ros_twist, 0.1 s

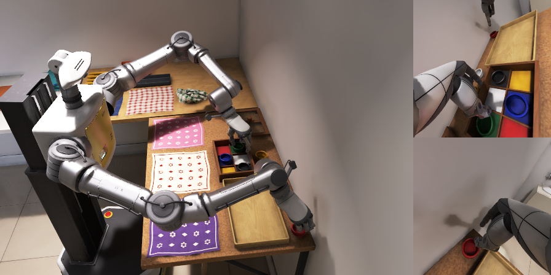R 877 -274 871, 29 18 -94, 53 -85 0, 17, tips 15 27 134, 17 73 135, 7 47 81, -11 43 71. L 666 119 862, 6 2 -100, -82 58 -4, 39, tips 12 -13 134, 16 -89 135, 7 -47 80, -11 -43 72. Base. Camera 641 -988 1805, -8 78 -63, 100 8 -4

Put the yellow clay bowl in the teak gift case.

right_twist: {linear: {x: 0.000, y: 0.000, z: 0.000}, angular: {x: 0.00, y: 0.00, z: 0.00}}
right_gripper: {position: 0.017}
right_thumb: {thumb_x: 0.000, thumb_y: 0.000, thumb_z: 0.000}
right_index: {index_x: 0.000, index_y: 0.000, index_z: 0.000}
right_middle: {middle_x: 0.000, middle_y: 0.000, middle_z: 0.000}
right_ring: {ring_x: 0.000, ring_y: 0.000, ring_z: 0.000}
left_twist: {linear: {x: 0.105, y: 0.017, z: -0.004}, angular: {x: -0.35, y: 0.23, z: 0.37}}
left_gripper: {position: 0.039}
left_thumb: {thumb_x: 0.000, thumb_y: 0.000, thumb_z: 0.000}
left_index: {index_x: 0.000, index_y: 0.000, index_z: 0.000}
left_middle: {middle_x: 0.000, middle_y: 0.000, middle_z: 0.000}
left_ring: {ring_x: 0.000, ring_y: 0.000, ring_z: 0.000}
cmd_vel: {linear: {x: 0.000, y: 0.000}, angular: {z: 0.00}}
